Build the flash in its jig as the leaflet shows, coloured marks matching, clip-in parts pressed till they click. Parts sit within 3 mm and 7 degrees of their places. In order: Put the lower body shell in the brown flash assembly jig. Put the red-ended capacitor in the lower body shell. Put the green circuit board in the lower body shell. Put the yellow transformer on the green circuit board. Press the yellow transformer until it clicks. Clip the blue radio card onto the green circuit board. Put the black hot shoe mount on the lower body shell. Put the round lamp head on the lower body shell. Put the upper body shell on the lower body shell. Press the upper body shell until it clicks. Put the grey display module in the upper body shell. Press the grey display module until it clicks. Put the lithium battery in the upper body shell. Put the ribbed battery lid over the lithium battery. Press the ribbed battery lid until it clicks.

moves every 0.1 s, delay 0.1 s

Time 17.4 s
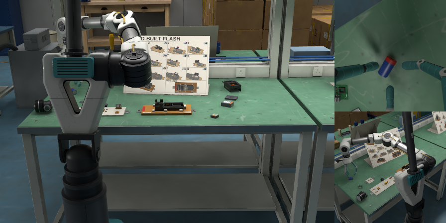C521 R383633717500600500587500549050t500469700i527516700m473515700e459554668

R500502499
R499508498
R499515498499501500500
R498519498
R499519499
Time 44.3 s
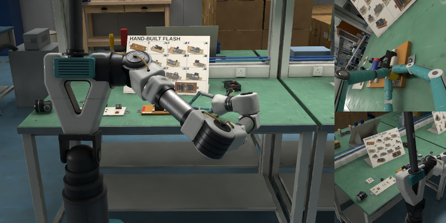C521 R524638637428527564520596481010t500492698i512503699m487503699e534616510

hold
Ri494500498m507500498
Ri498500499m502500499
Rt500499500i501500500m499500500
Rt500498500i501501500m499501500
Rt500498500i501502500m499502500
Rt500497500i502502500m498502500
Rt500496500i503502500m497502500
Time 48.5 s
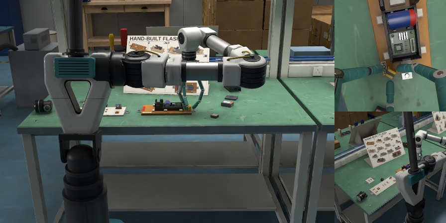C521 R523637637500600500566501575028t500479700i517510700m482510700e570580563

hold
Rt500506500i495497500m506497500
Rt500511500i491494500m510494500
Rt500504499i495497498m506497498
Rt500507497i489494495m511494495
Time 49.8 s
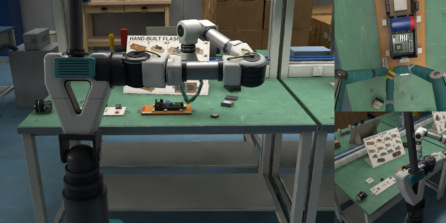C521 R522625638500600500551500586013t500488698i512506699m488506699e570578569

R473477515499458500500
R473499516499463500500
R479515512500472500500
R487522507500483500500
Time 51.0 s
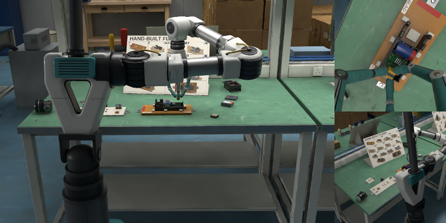C521 R512628644500600500502500600013t500488698i512506699m488506699e571577581

R497512497502500498500
R498512498
R498511499
R498509499
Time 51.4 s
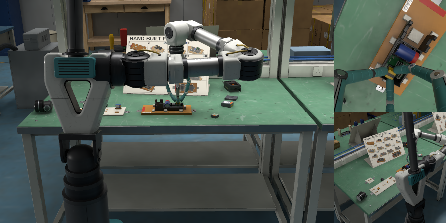C521 R512632643502600502502498600013t500489698i512506699m488506699e571577580

R498507500
R499506500
R499506499
R499506499
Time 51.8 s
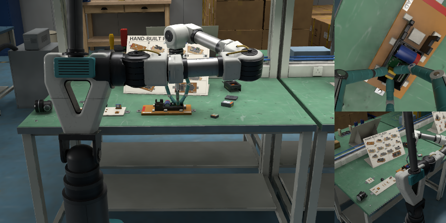C521 R512635644502600502502498600013t500488698i512506698m488506699e571578579

R499508499
R499509499
R499510499500500500500
Ri485492495m517492493
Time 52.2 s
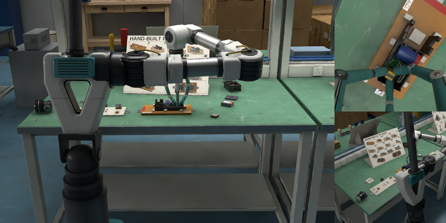C521 R512635644502600503502497600012t500489698i510505696m487505699e571578579

R499508499
R499503499
R500498499
R499497499
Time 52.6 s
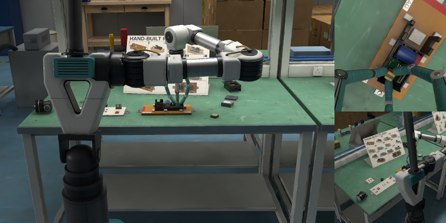C521 R512635644502600503502497600012t500489698i510506697m487504698e571578578

R499498499
hold
hold
R498502499500498498500t500511496i483491494m519491493
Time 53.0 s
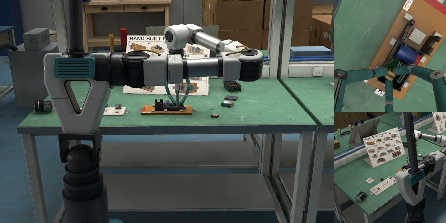C521 R512635644502600502502498600012t500489698i511506698m487505699e571578579

R497505499500496497500i482490493
R497508500500496496500
R498511500
R499512500
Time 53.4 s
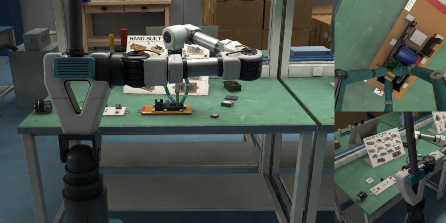C521 R511635644505600503499497600012t500488698i509505696m486503699e571578581

R500513499
R500513499t500512496i486491496m522493492
R500511499
R500506499
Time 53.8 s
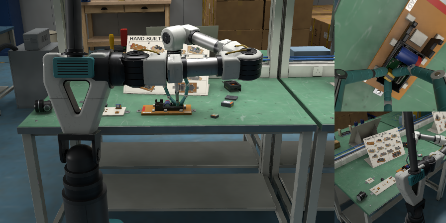C521 R511636644505600503498497600011t500489697i508506695m486503699e571578580

R500500499
R500499499
hold
R499500499
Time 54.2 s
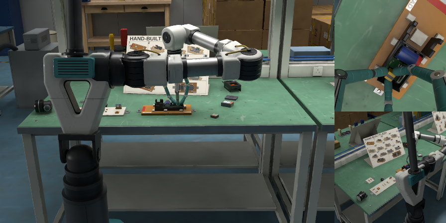C521 R512635644505600503498497600012t500489697i509506696m486504699e571578581

hold
Ri483490494m520492492
hold
R499502500499499499500t500513496i481489493m522491492
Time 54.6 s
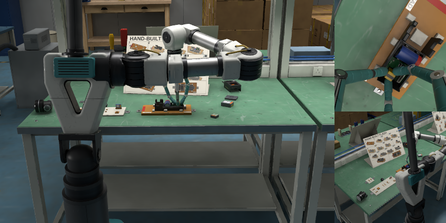C521 R512635644505600503498497600012t500489697i509506697m486503699e571578581

R498505500499496497500m522491491
R498509500499494496500
R498512499m523491491
R499515499
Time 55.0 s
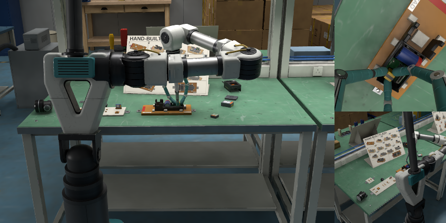C521 R511636644508600503494498600011t500489697i507506695m485502699e570578583

R500516499
R500517500
hold
R501512500
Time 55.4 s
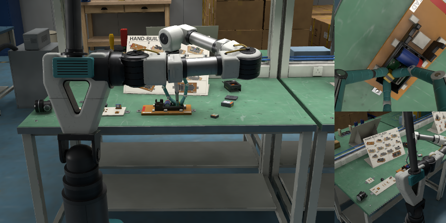C521 R511636644508600503493497600011t500490697i506506694m484501699e570578583

R501504500
R501500499
R500500499
hold
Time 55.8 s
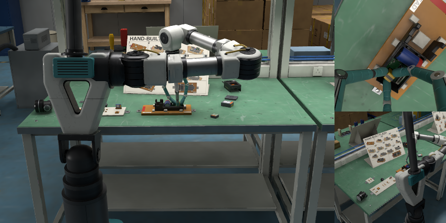C521 R511635644508600502493498600011t500489697i507506696m485501699e570578583

hold
R499501500499498498500
R499501500498496498500
R498500500498495497500
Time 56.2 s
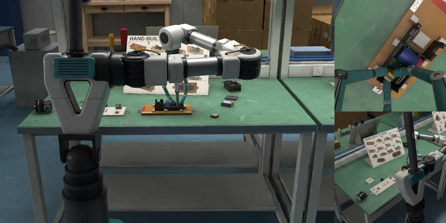C521 R511635644509600502491499600011t500489697i507506696m485501699e570578585

R498500500498494497500
R498500500498494497500
R498499500498494497500
hold
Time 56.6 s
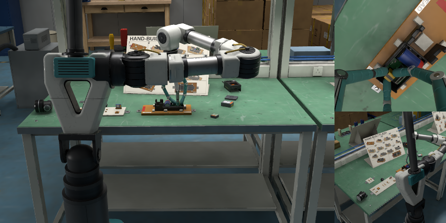C521 R511635644512599500484501599011t500489697i507507696m485501699e570578588

R499500500499498498500
R499500499i484486493
hold
hold
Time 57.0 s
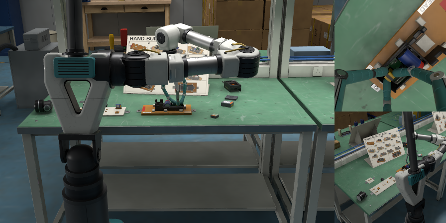C521 R511635644513599500483502598011t500489697i507507696m485501699e570578589

Rt500508497i489491495m517496494
Rt500502499i497498499m504499499
Rt500499500i501500500m499500500
Rt500499500i501501501m499501500
Rt500498500i502501501m499501500
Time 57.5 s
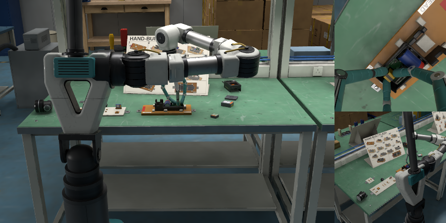C521 R511635644514599500483502598014t500488698i507508696m483502700e570578589

Rt500498500i503501501m499501500
hold
Ri504502501m499502499
R499498500500501501500
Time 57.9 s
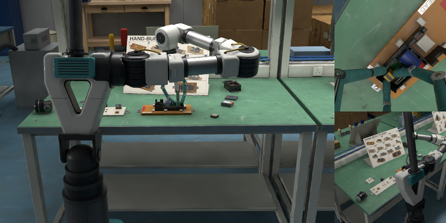C521 R511635644514599500483502598016t500486698i508508696m482502699e570578589

R500493500501504503500i504502502
R501487500501509506500i505502502
R503484500502515510500m500500501
R504486500502517512500t500498501i502500501m501502501
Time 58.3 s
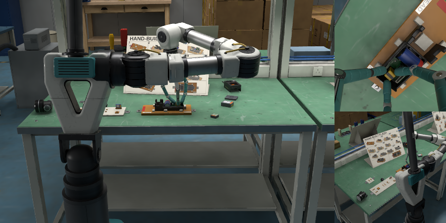C521 R511633644509600500488501599020t500485698i512510697m481504699e570577586

R503491500502513509500t500497501i502499501m501504500
Rt500496501i503499501m502504500
Ri503500501m501503500
hold
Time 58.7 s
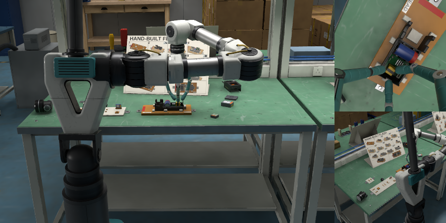C521 R512630644500600501502499600024t500482699i515509698m483508699e571577580

hold
R499499499500503500500t500502500i498499500m503499500
R499500500499506500500t500503500i497498500m504498500
R499500500499509500500t500503500m504498500
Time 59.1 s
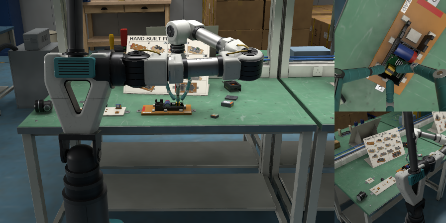C521 R512630644500600500506500600020t500484699i514508699m486508699e571577580

R498501500499509500500t500503500i497498500m504498500
R498502500500507499500t500503500i497498500m504498500
R499502499t500503500i497498500m504498500
R499503499t500503500i497498500m504498500
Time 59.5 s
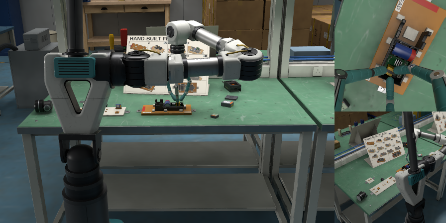C521 R512631644500600500513500599011t500487699i510506699m491505699e571578581

R499502499500500500500t500503500i497498500m504498500
R499501499500497500500t500503500i497498500m504498500
R498501499500493500500t500503500i497498500m504498500
R498501499500490500500t500503500i501501500m504498500
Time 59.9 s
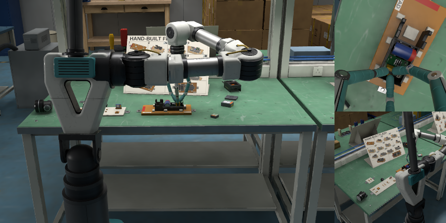C521 R512632644500600500511500599006t500490699i509505700m494503699e571578581

R498501499500490500500t500499500m504498500
R499501499500492500500t500503499i495497498m504498499
Rt500510496i486492494m511494495
Rt500517493i478487490m519490490
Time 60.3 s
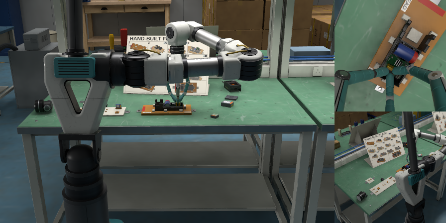C521 R512632644500600500501500600001t500491699i508505699m498501698e571578581

Rt500517493i478486489m518490490
Ri479487490m517490491
R499499500
R499498500t500513495i481490492m514492493
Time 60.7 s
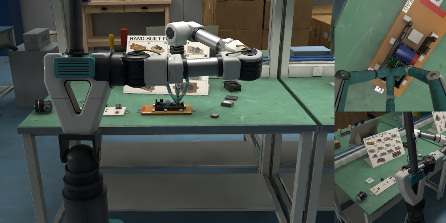C521 R512632644500600500501500600000t500493698i507504698m500500697e571578581

R499495500t500504498i492496496m503498498
R500494499500502500500t500493501i505503500m490506502
R500495498500504500500t500488502i511506502m485509503
R501499497500506500500i510506502
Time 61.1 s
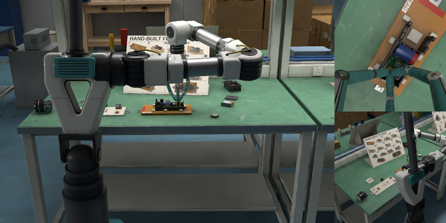C521 R512631644500600500503500600012t500486699i511506698m491505698e571578581

R500502498500507500500
R500505498500506500500i502501500
R499506499
R499506499
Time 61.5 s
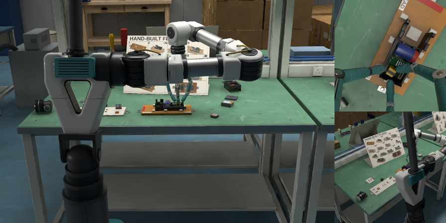C521 R513632644500600500509500600025t500481700i517510700m484510700e571578579

hold
hold
hold
hold
R498498500500503500500t500505500i495497500m505497500
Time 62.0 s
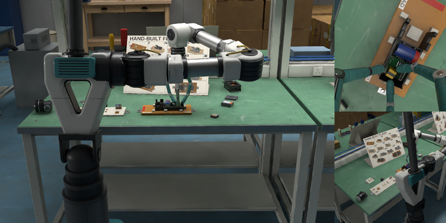C521 R513634644500600500510500600025t500481700i517510700m484509700e571578579

R498498500500506500500i491495500
Rt500505500i495497500m505497500
R498499500t500505500i500500499m501499500
Rt500504498i493497497m508496497
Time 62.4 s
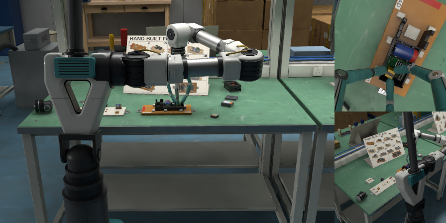C521 R512633644500600500515500599016t500487700i513507700m486507701e571578580

Rt500513495i480489492m519490492
R499498500500497500500t500516493i474486489m525487489
R499498499500493500500i476487490
R499498499500490500500t500514495
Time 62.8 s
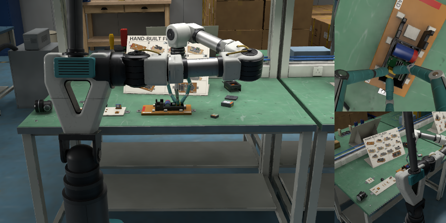C521 R512633644500600500512500599011t500490698i511505699m488506700e571578580

R499499499500489500500
R499499499500492500500
Ri476488490m524489489
hold
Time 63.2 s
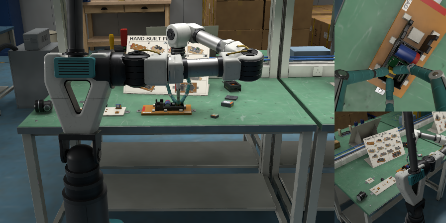C521 R512633644500600500502500600011t500490698i511505699m488506699e571578580

hold
R498499498504500499500
R498500497507500498500
R498502497m524490490
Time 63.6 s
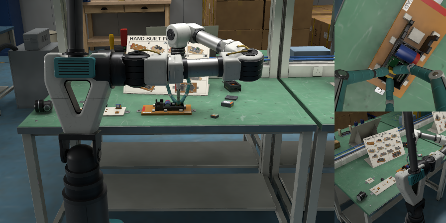C521 R512634644500600503502497600011t500490698i511505699m488506699e571578578

R499504498504500499500
R499506499
R499508500t500514495i474488489m526489489
R499510500t500516494i471486487m529488487
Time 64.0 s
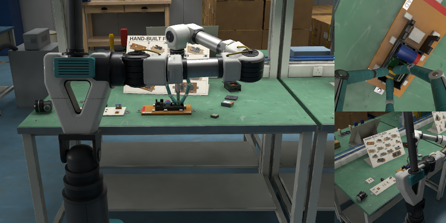C521 R512634644501600506502493600011t500490698i511506699m488506699e571578575

R499512500t500518493i468485485m532486485
R499512500t500521492i469483485m531483485
R499513500
Rt500520492
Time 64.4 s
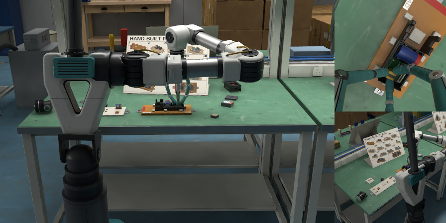C521 R512635643501600507502493600009t500491697i510505698m488505699e571578575

R500511501
R500504501
R500498500
R500497500
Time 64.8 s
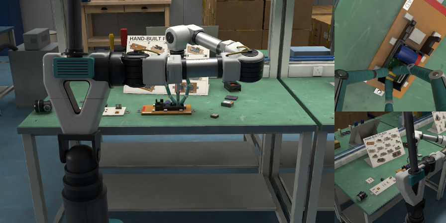C521 R512635643501600506502494600009t500491697i510505698m488504699e571578575

hold
hold
hold
Rt500510497i483492494m516492494
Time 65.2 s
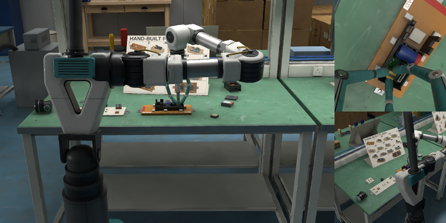C521 R512635643501600506502494600010t500491697i511505698m488504699e571578575

Rt500499500i500500501m500500501
Ri501500500m499500500
Rt500499500i501501500m499501500
Rt500499499i501501499m499501499
Rt500498500i502502500m498501500
Rt500498500i503502500m497502500
Ri503503501
Rm496502500
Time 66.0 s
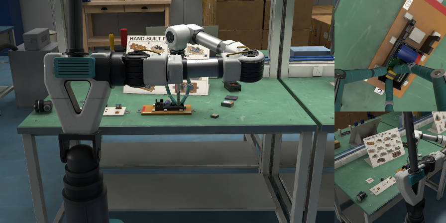C521 R512635644501600506502494600017t500486697i514505698m485507699e571578575

Rt500501500i503503501
R498495500m497500500
R498486500i504504501
R498475500i503503501
R499464499t500499500i500499500m501500500
